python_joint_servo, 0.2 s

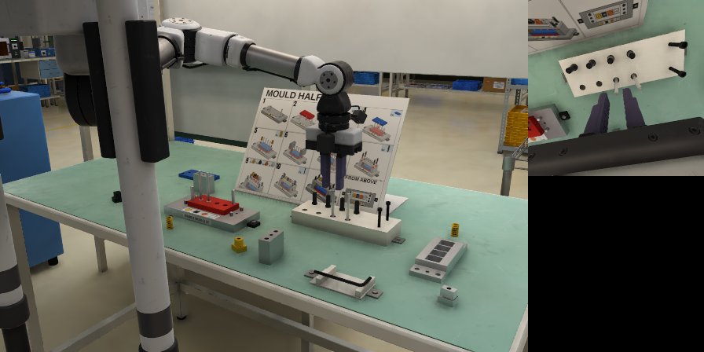R joints -19 101 99 114 83 77 -82, 604 -271 110, 0 -1 -100, -18 -98 1, 22. Torso joints 662. Base. Camera -385 -573 452, 86 41 -30, 42 -91 -2
arm.servo_j([-0.336, 1.766, 1.725, 1.986, 1.455, 1.346, -1.437])
arm.gripper.move(0.022)
torso.move(0.662)
base.move(0.000, 0.000, 0.000)

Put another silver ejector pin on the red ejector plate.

arm.servo_j([-0.330, 1.746, 1.756, 1.985, 1.486, 1.326, -1.444])
